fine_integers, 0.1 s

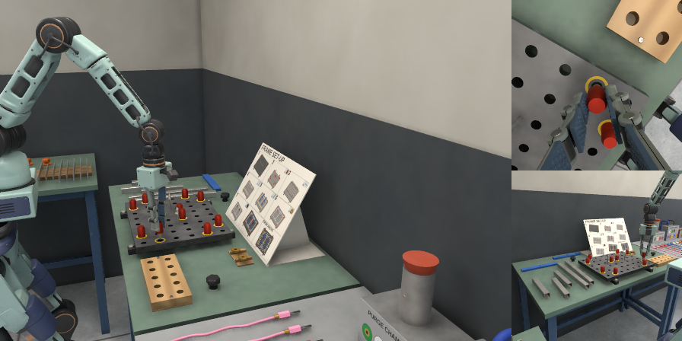R 437 -192 900, 0 0 -100, -74 -68 0, 23. Base. Camera 215 -1489 1454, 37 88 -29, 92 -39 -1
43740,-19175,90029,28754,-12625,52,2304,0,0,0

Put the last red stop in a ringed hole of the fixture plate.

43740,-19175,89829,28756,-12625,75,27,1,0,0
